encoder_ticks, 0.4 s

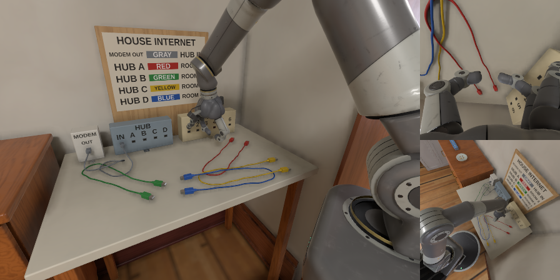R joints -5 27 -22 102 -17 55 -17, 596 -182 906, 4 -22 -97, 98 -18 8, 31, tips 0 -28 158, 30 123 159, 0 26 160, -30 125 157. Torso joints 662. Base. Camera 164 402 1223, 55 -72 -42, -79 -61 1
1996,2353,1796,3206,1853,2679,1853,31,0,-28,158,30,123,159,0,26,160,-30,125,157,662,0,0,2048

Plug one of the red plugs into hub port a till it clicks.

2089,2323,1818,3293,1800,2450,1644,31,0,-28,158,30,126,156,0,26,160,-30,124,157,662,0,0,2048
